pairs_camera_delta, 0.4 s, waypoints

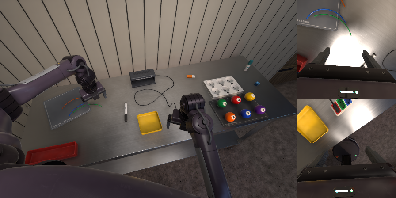R 152 139 669, 0 59 81, 96 22 -16, 110. L -298 9 821, -9 51 86, 78 -50 37, 96. Base. Camera 798, 0 -59 -81

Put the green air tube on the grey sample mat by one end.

R: position x=+0 y=+0 z=+0 rotation rx=+0.0 ry=+0.1 rz=+0.0 | L: position x=-18 y=-6 z=+44 rotation rx=+2.1 ry=-11.3 rz=-12.4 grip=-53 | base forward=+0 left=+0 turn_left=+0.0
